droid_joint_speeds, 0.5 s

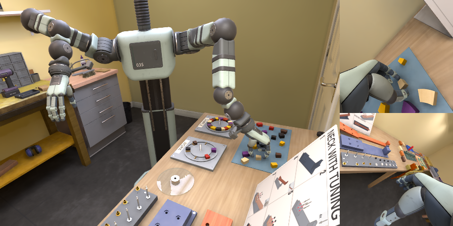R joints 140 45 48 115 57 5 -25, 518 -233 272, 0 0 -100, 100 0 0, 81, tips 13 -10 103, 18 89 104, 3 90 105, -11 90 102. L joints 108 19 8 90 42 7 49, 502 410 17, 0 -1 -100, -32 -95 1, 17, tips 12 -19 104, 13 -60 105, 5 -37 62, -8 -34 55. Torso joints 823. Base. Camera 1124 117 526, -90 -3 -43, 1 100 -9

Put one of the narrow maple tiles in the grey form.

[0.00, 0.00, 0.00, 0.00, 0.00, 0.00, 0.00, 0.00, 0.000, 0.000, 0.000, 0.000, 0.000, 0.000, 0.000, 0.000, 0.000, 0.000, 0.000, 0.000, 0.00, 0.00, 0.00, 0.00, 0.00, 0.00, 0.00, 0.94, 0.000, -0.011, 0.000, 0.000, 0.015, 0.000, 0.000, 0.000, 0.000, 0.000, 0.000, 0.000, 0.000, 0.000, 0.000, 0.000]
